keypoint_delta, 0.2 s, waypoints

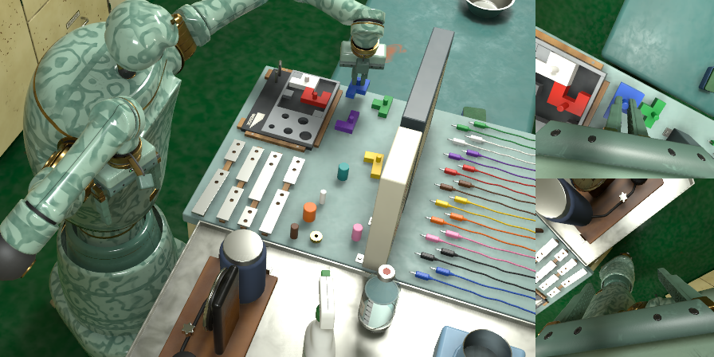R -233 1092 892, 0 100 0, -68 0 -74, 110. L 267 1289 1467, 2 99 16, 100 -1 -9, 11. Base. Camera 1359, 2 75 66, 100 -2 0

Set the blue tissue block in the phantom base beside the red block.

R500500500499500501501501500 L492493501489499502510499500 B500500500
